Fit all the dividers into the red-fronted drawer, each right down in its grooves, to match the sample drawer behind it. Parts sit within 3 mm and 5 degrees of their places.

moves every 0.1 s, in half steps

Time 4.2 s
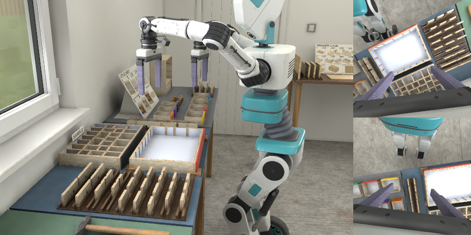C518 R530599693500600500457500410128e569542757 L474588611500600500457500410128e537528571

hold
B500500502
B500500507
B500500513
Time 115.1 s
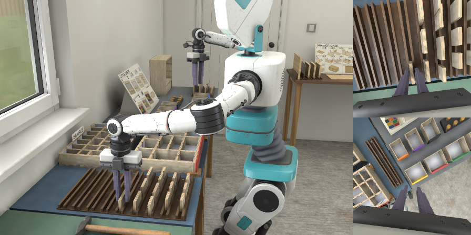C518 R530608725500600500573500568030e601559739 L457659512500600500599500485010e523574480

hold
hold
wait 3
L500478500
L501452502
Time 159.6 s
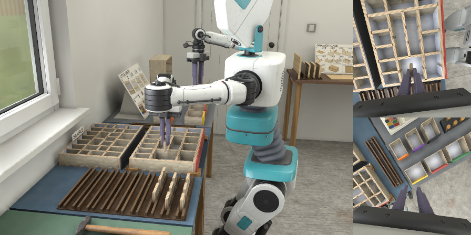C518 R530608725500600500573500568030e601559739 L490642593500600499599500485009e486570521

L512498605
L512498605
L512500605
L512500605
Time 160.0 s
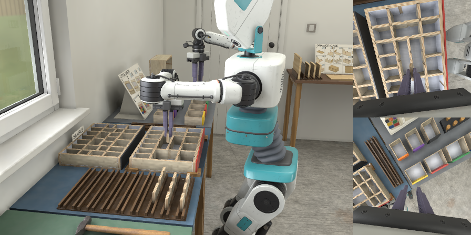C518 R530608725500600500573500568030e601560739 L493642619500600499599500485009e481570546

L511500604
L513500602
L513500602
L511500604
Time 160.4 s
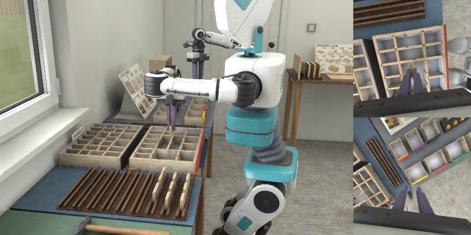C518 R530608725500600500573500568030e601560739 L495642642500600499599499485009e483571569

L511502604
L509506598
L506510585
L504512553
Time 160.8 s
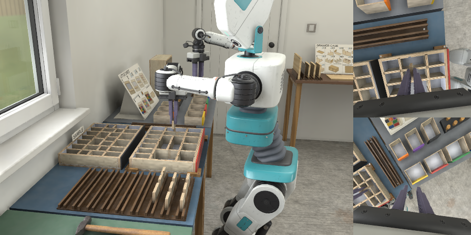C518 R530608725500600500573500568030e601560739 L498643664501600499599499485009e492572589

L500512523
L497508505
hold
hold
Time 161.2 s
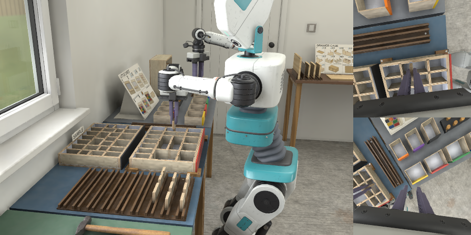C518 R530608725500600500573500568030e601560739 L498644667500600500599500485009e494573592

hold
L500504500
L500508500
L500516500
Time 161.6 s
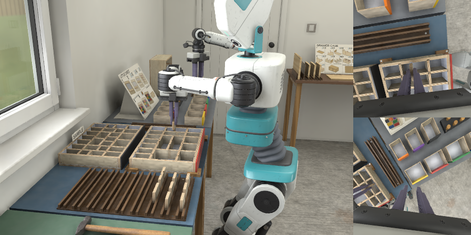C518 R530608725500600500573500568030e601560739 L498645667500600500599500485009e494574592

L500520500
L500514500
L500504500
hold
hold
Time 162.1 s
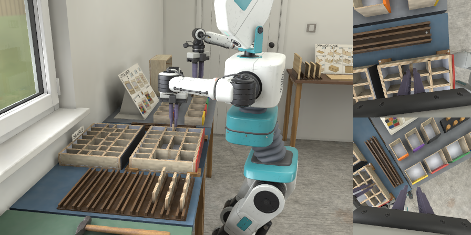C518 R530608725500600500573500568030e601560739 L498648667500600500599500485009e494575592

L500518500
L500538500
L500546500
L500542500
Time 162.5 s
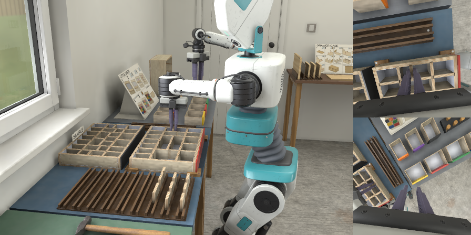C518 R530608725500600500573500568030e601560739 L498656667500600500599500485009e494579592

L500526500
hold
hold
L500502500500500500521
hold
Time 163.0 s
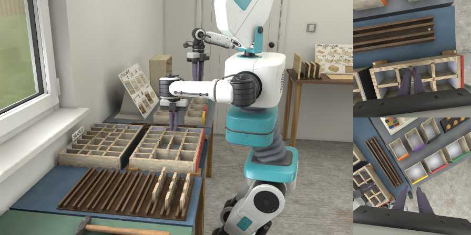C518 R530608725500600500573500568030e601560739 L498658667500600500599500485009e494580593

hold
hold
hold
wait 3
L500480500
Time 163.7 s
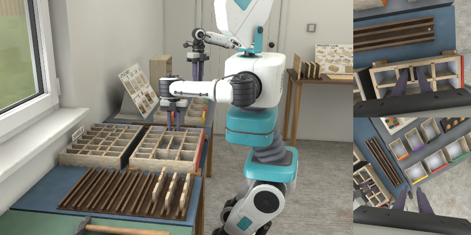C518 R530608725500600500573500568030e601560739 L498658667500600500599500485030e494581592

L500460497
L499452480
L498454456
L497470426
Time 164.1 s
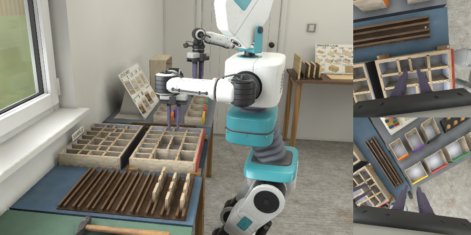C518 R530608725500600500573500568030e601560739 L498648660499600500599501485030e491575587

L498490402
L498500392
L498502392
L498502392
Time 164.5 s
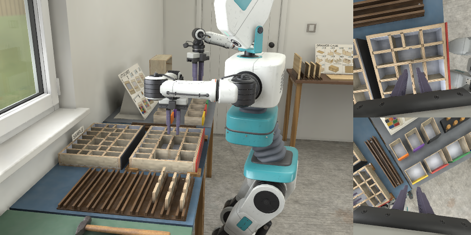C518 R530608725500600500573500568030e601560739 L498647639499600501599501485030e483574565

L498500392
L500500390
L498502389
L498502389
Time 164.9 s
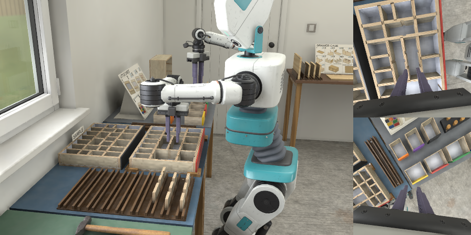C518 R530608725500600500573500568030e601560739 L498647612499600501599501485030e481573541

L497502390
L497502390
L500502390
L500502390
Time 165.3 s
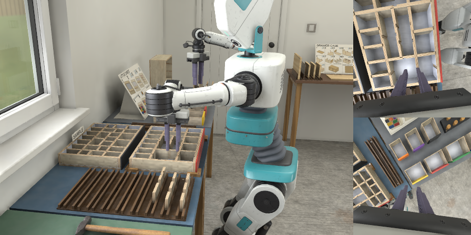C518 R530608725500600500573500568030e601560739 L498647588500600501599501485030e489573516

L497502390e564496391
L497502390e576496393
L498500392e587500400
L498500392
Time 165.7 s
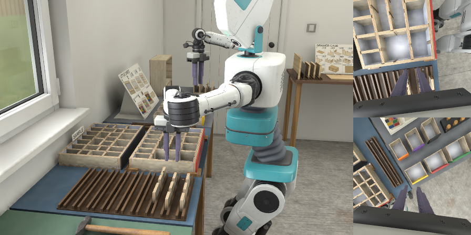C518 R530608725500600500573500568030e601560739 L497647563500600501599500485030e507573492

L498500392
L498500392
L498502392
L499506399
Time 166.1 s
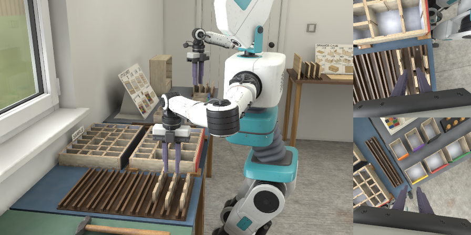C518 R530608725500600500573500568030e601560739 L497648542500600501599500485030e533574476

L497512410e589506477
L500514442e554508490
L500512474
L498506491
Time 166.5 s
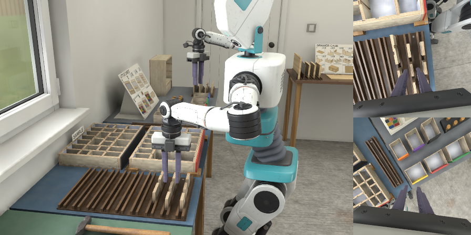C518 R530608725500600500573500568030e601560739 L497650529500600500599500484030e547575473

hold
hold
hold
L500508503
L501518502
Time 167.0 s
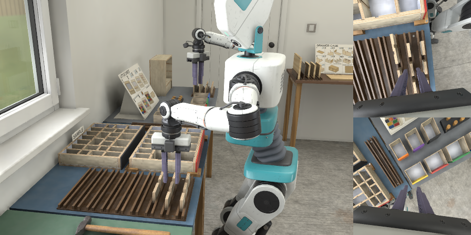C518 R530608725500600500573500568030e601560739 L497651529500600500599500485030e547574473

L500528500
L500532500
L500528500
L500520500
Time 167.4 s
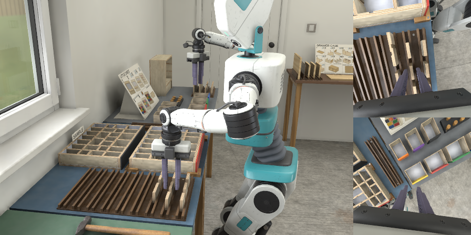C518 R530608725500600500573500568030e601560739 L497657529500600500599500485030e545574473

L500510500
hold
hold
L500500500500500500470
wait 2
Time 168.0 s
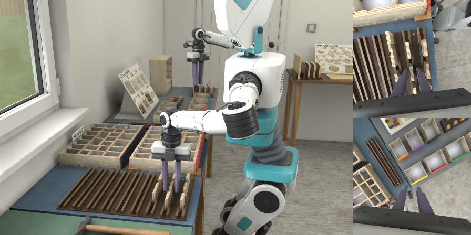C518 R530608725500600500573500568030e601560739 L497659529500600500599500485030e545574473

hold
hold
hold
hold
hold
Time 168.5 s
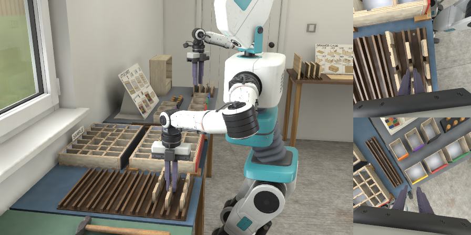C518 R530608725500600500573500568030e601560739 L497659529500600500599500485009e545574473

L500476500
L501450502
L500430510
L500424523
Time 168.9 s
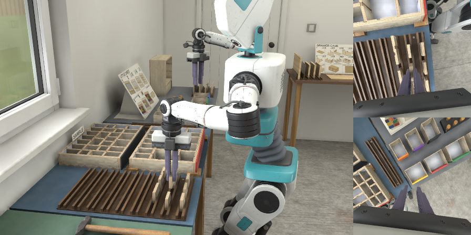C518 R530608725500600500573500568030e601560739 L497647530499600500599501485009e546574473

L501448556
L503478587
L505494606
L506498610
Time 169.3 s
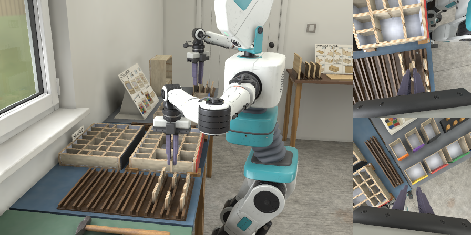C518 R530608725500600500573500568030e601560739 L498642550500600499599500485009e528573478

Re500500500 L506500610e382488571
L506500610
L503500610
L504500612
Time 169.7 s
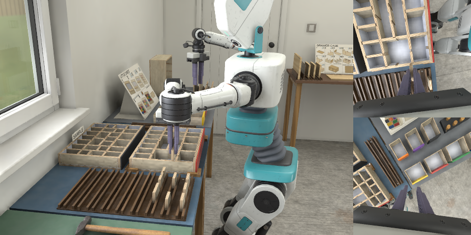C518 R530608725500600500573500568030e601560739 L499642571500600499599500485009e502571497

L506500610
L506500610e436492615
L503500610e449490612
L503500610
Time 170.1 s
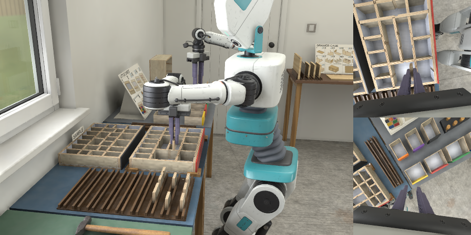C518 R530607725500600500573500568030e601560739 L499642599500600499599500485009e486570523

L506500610
L506500610
L503500610
L503500610
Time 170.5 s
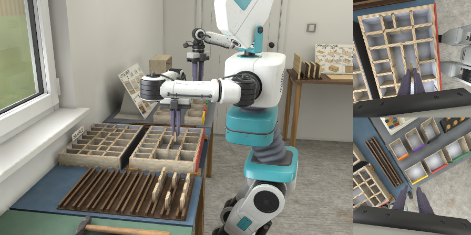C518 R530608725500600500573500568030e601560739 L501642623500600499599499485009e481570548

L503500610
L503500610
L503504603
L501510591503498500500
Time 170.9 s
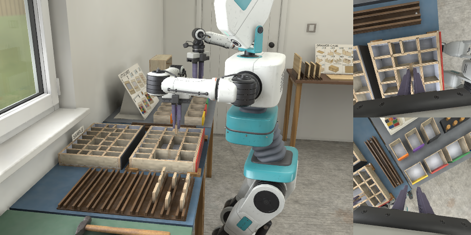C518 R530608725500600500573500568030e601560739 L502642647501600499599499485009e484571572

L499512560
L498512527
hold
L496502501
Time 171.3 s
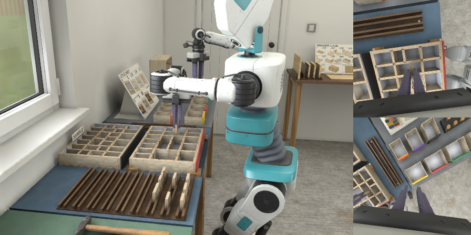C518 R530608725500600500573500568030e601560739 L501644652500600500599500486009e487573579

L497500500
hold
hold
L498504501
L498510501
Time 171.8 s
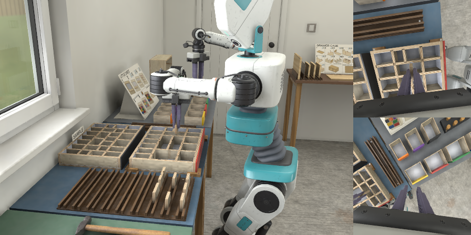C518 R530608725500600500573500568030e601560739 L501645653500600500599500486009e487573579

L500516500
L499520498
L499514498
L500504500
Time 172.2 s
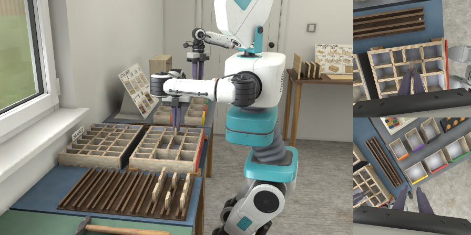C518 R530608725500600500573500568030e601560739 L501648652500600500599500486009e487575579

hold
hold
L500518500
L500538500
L500546500
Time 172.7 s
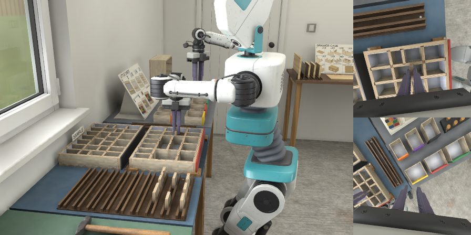C518 R530608725500600500573500568030e601560739 L501654653500600500599500486009e487577579

L500542500
L500526500
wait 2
L500502500500500500521
hold
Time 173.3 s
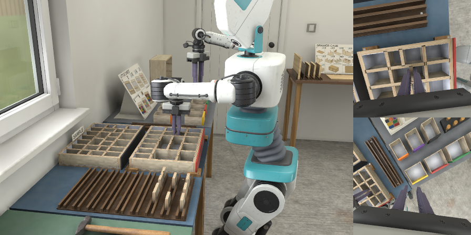C518 R530608725500600500573500568030e601560739 L501658653500600500599500486009e487580580

hold
hold
hold
hold
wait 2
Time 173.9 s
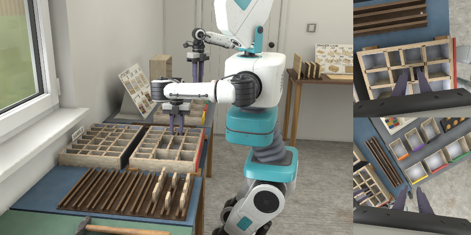C518 R530608725500600500573500568030e601560739 L501658653500600500599500486030e487580580

L500480500
L499458496
L497450477
L497454454
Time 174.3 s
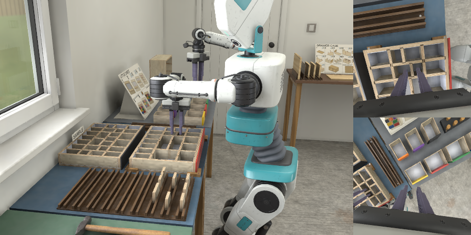C518 R530608725500600500573500568030e601560739 L501651650500600500599500486030e486576577

L495472423e474476429
L494492400e476484409
L494500390
L493502388
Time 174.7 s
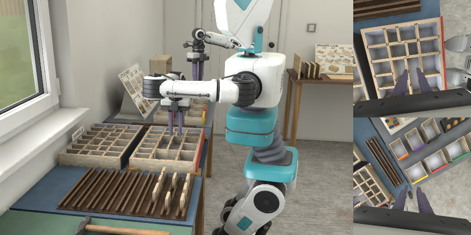C518 R530608725500600500573500568030e601560739 L500647633500600501599500486030e481573557

L493502388
L493500388
L493500388
L493502388497502500500
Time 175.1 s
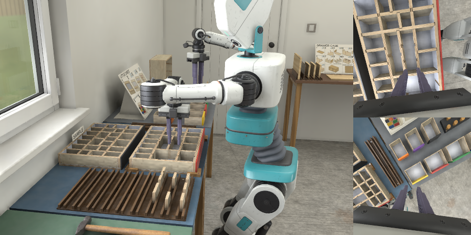C518 R530608725500600500573500568030e601560739 L499647605500600501599500486030e483572532

L493502388
L493500388
L494500390e562494385
L494502390e572498391
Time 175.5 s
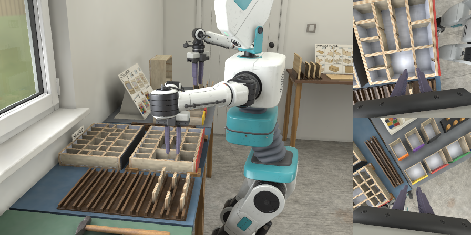C518 R530608725500600500573500568030e601560739 L498647581500600501599500485030e495572506

L494500390e587502395
L493500388
L493502388
L493500388
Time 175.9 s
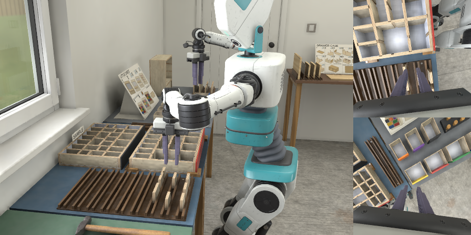C518 R530608725500600500573500568030e601560739 L497647556500600501599500485030e517573484

L493500388
L494500390
L492500391e606508469
L492502391e596510480
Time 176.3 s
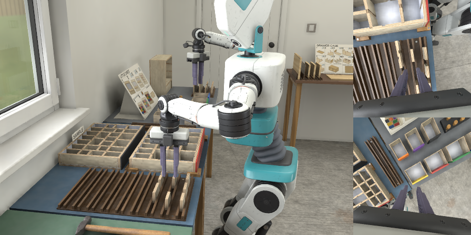C518 R530608725500600500573500568030e601560739 L495647531500600501599500485030e543575473

L493508395e581510489
L494512405
L495512440
L499512473
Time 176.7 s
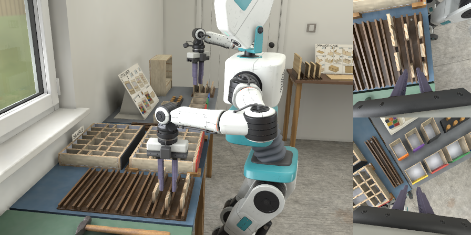C518 R530607725500600500573500568030e601560739 L495649512500600500599500485030e558576472

L498508491
hold
hold
hold
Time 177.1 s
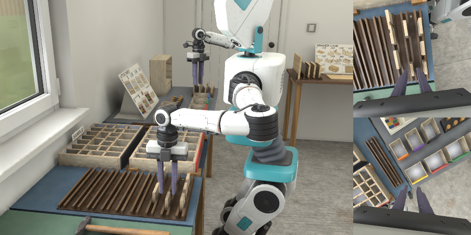C518 R530608725500600500573500568030e601560739 L495651511500600500599500485030e558575472

L500506500
L500516500
L500528500
L500534503
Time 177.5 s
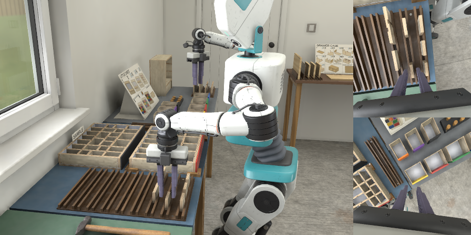C518 R530608725500600500573500568030e601560739 L495655511500600500599500485030e557575472

L498528501
L500520500
hold
L500502500
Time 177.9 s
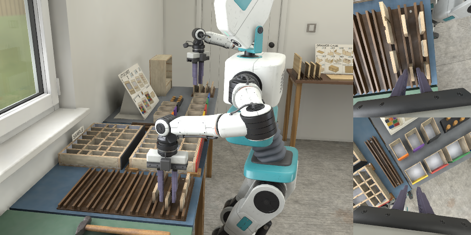C518 R530608725500600500573500568030e601560739 L495659511500600500599500485030e556575472

hold
L499500498500500500470
hold
hold
hold
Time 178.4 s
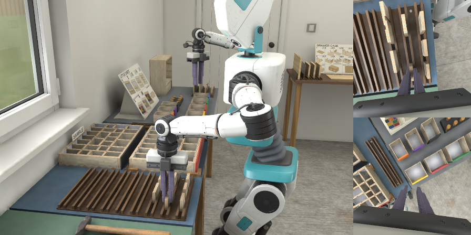C518 R530608725500600500573500568030e601560739 L494659511500600500599500485009e556575472

hold
hold
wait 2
L500478500
L500452503e510508500
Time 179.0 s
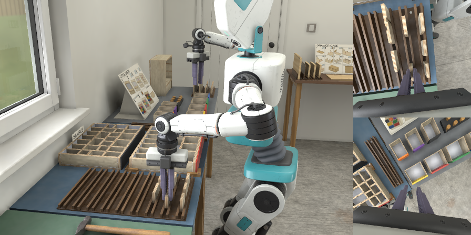C518 R530608725500600500573500568030e601560739 L494657511500600500599500485009e557574472

L501430507500498500500e506510501
L501424517499492498500e494508499
L498446545499482498500
L494476573500472500500
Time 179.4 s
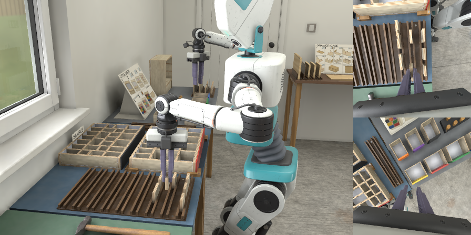C518 R530607725500600500573500568030e601560739 L494642516500600499600500492009e555576472

L496494588500466500500
L498500594502464499500
L496500595502464499500
L496500595503462500500
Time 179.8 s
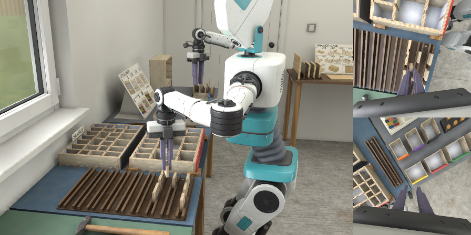C518 R530608725500600500573500568030e601560739 L493642539501600499598500522009e535574475

L496500595503462500500
L495500593501464502500
L495500593501464502500
Re500502500 L495500593503462500500e411490565
